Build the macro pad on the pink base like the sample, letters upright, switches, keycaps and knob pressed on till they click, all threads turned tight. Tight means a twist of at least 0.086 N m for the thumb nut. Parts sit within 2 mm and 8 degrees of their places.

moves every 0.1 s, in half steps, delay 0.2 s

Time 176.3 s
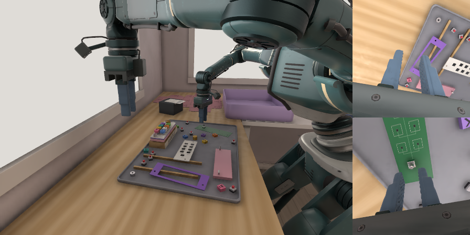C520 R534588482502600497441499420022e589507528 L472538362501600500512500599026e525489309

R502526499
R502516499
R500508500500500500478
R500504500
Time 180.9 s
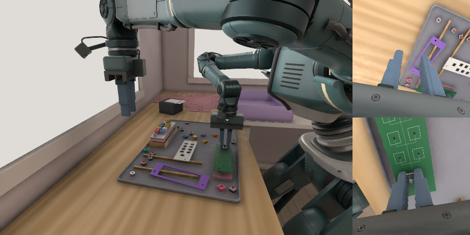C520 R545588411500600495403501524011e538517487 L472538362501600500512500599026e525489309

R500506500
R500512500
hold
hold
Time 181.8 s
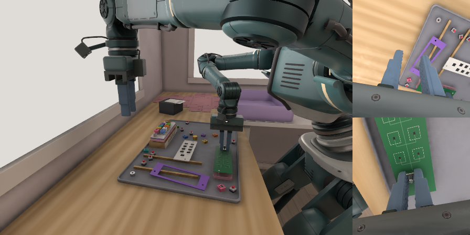C520 R545589411499600495403501524011e538518487 L472538362501600500512500599026e525489309

hold
R500502500
R500500500
hold
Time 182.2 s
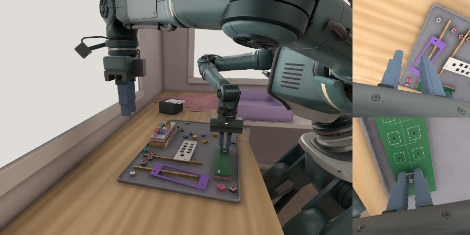C520 R545591411499600494403501524011e538520488 L472538362501600500512500599026e525489309

hold
R500504500
R500508500500500500510
R500506500500500500507
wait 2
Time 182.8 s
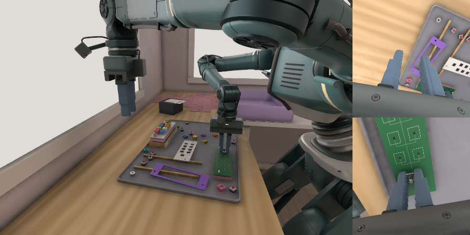C520 R545592411499600494403501524012e538520488 L472538362501600500512500599026e525489309

R500496500
R500474500
R497456497500496500500
R480462482501478497500
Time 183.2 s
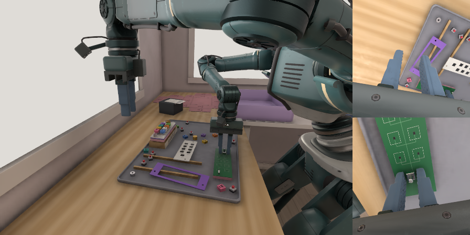C520 R545592411499600494403501524018e538520488 L472538362501600500512500599026e525489309

R462478461502458495540
R442490441504436494540
R430494428505418492540
R424496422507410491535
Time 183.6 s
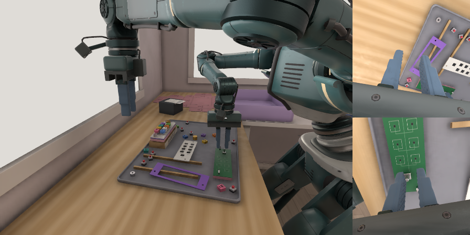C520 R540585407502600495400503507022e536515484 L472538362501600500512500599026e525489309

R420500421508410493500
R418506424509410497500
R422508427510412498500
R435512439511426500500
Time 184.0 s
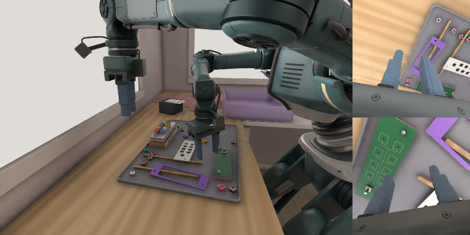C520 R524584390510599505417511446058e530515461 L472538362501600500512500599026e525489309

R449514455507446502500
R470508477503470501500
R490504495
hold
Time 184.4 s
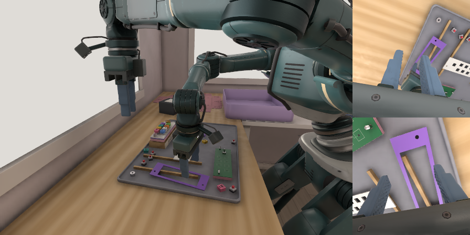C520 R510586376506599516458517411066e531516437 L472538362501600500512500599026e525489309

hold
R500518504501502502500
R498534507
R498534507
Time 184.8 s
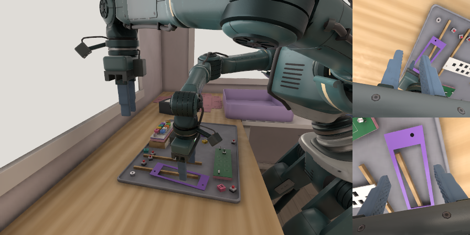C520 R509586375505599516462517409066e532517435 L472538362501600500512500599026e525489309

R500526504
R501518502
R503510501500500500487
hold
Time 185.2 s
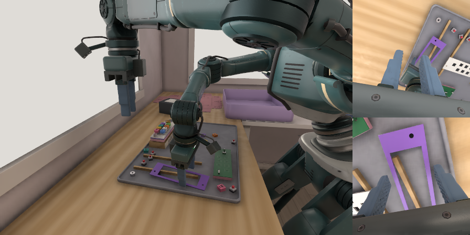C520 R508593376504598517461517410066e532520436 L472538362501600500512500599026e525489309

hold
hold
R500498500
R500484500500500500494
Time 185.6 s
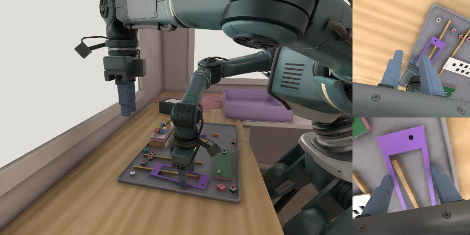C520 R509594377504598517461517410057e532521436 L472538362501600500512500599026e525489309

R500470500500502500500
R507474508498516501500
R514486516496534501500
R524490523494554502500
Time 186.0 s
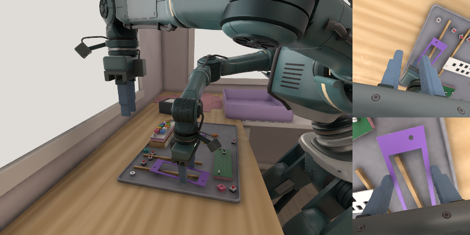C520 R509590377504599516459517411057e532519436 L472538362501600500512500599026e525489309

R529492527492566503500
R531492531493570505500
R531492531493572505500
R531494531496572506500
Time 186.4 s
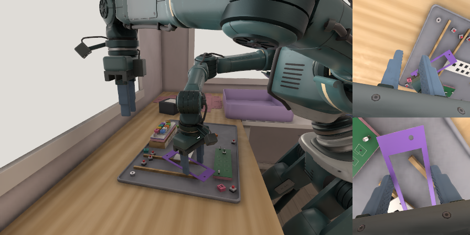C520 R514588382507599509425511435057e530517447 L472538362501600500512500599026e525489309

R529494532496572508500
R527494533496570508500
R526496531498568507500e505490543
R522500526500556504500e504490528
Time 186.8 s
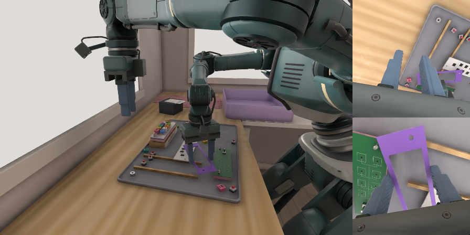C520 R521586389504600501401505484057e530516460 L472538362501600500512500599026e525489309

R515502518500538504500
R509500512501522502500
R504498505500510500500
R501500502500504500500
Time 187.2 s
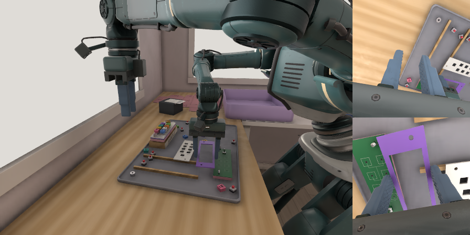C520 R525586394500600499402501520057e531514468 L472538362501600500512500599026e525489309

hold
hold
hold
R527492492
R552486485
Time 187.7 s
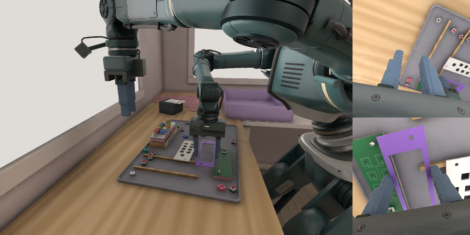C520 R525586395500600499403501524057e531514469 L472538362501600500512500599026e525488309

R562490483 L500500500
R557500487
R534514494
R512526498
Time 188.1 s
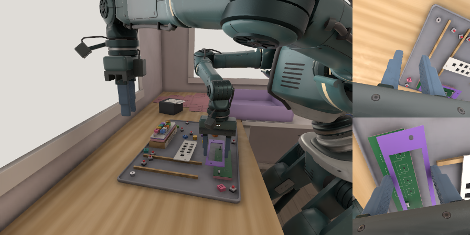C520 R535584392500600499403500523057e531514467 L472538362501600500512500599026e525488309

R502520499
hold
hold
hold
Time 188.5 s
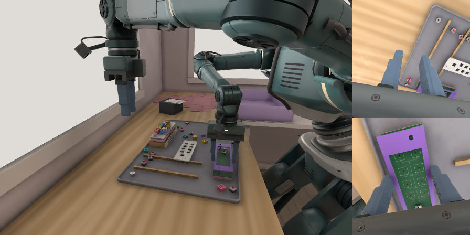C520 R539588392500600499403501523057e530516465 L472538362501600500512500599026e525488309

R497500499497500499500
hold
hold
R500502500
R500508500
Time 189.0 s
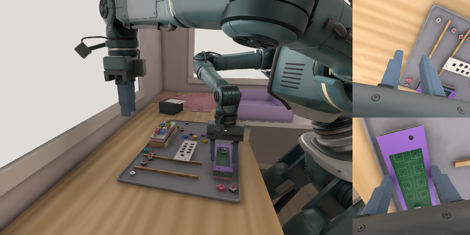C520 R539588391501600498403501523057e531516465 L472538362501600500512500599026e525488309

R500512500
R500508500
R500504500
hold
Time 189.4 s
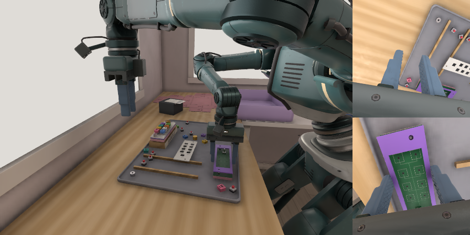C520 R539590391501600499403501523057e531517465 L472538362501600500512500599026e525488309

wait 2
R500502500
R500508500
R500512500
R500510500
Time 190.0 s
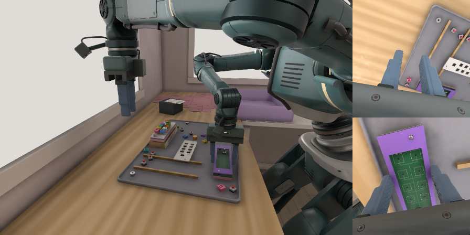C520 R539590391501600498403501523057e531518465 L472538362501600500512500599026e525488309

hold
R500508500500500500500
hold
hold
R501506502
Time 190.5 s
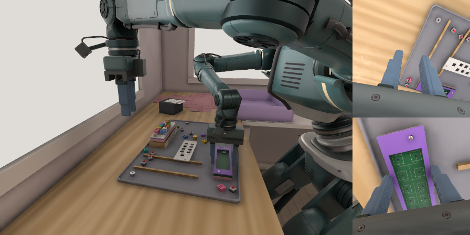C520 R539591391500600498403501523057e531518465 L472538362501600500512500599026e525488309

R501502502501500497500
R499502503
hold
R498502501
hold
